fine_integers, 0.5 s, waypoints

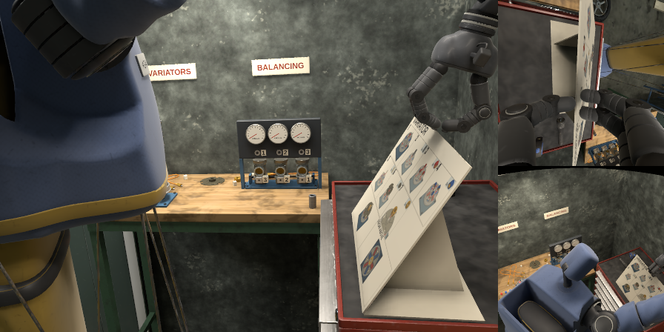R 683 -212 376, -29 13 -95, -87 38 31, 6, tips 0 -20 159, 15 8 160, -15 8 160. Base. Camera 159 -930 579, 20 93 -30, 97 -23 -7
68292,-21180,37611,16059,-24658,-3999,579,0,-2006,15935,1517,819,16001,-1517,826,15965,0,0,0

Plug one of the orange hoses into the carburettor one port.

69084,-21596,40547,16067,-24635,-3983,2250,0,-2393,15823,1517,2119,16001,-1517,2126,15965,-11,-6,-5
